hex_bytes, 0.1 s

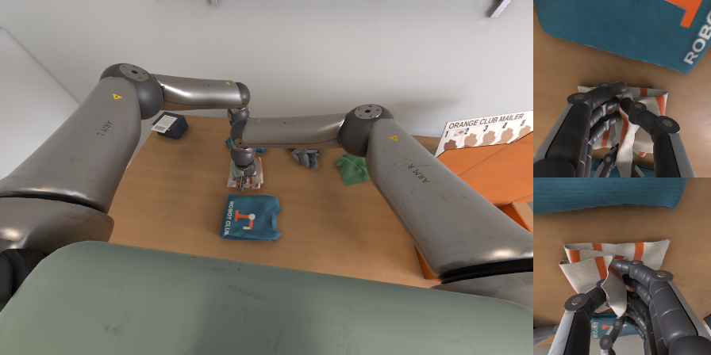R -97 637 414, -11 96 27, -99 -10 -2, 0, tips 0 -10 146, 23 0 145, 0 6 149, -23 -1 146. L -100 639 529, 0 100 0, 100 0 2, 0, tips 0 6 143, 23 -4 145, 0 -11 148, -23 -5 145. Base. Head 7 57. Camera 1501, 0 84 54, 100 0 0

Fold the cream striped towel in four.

7F67E07D7800800800FFE8008008008008008008008008008008008007FE8247DA800800800FFF800800800800800800800800800800800800800800800800800
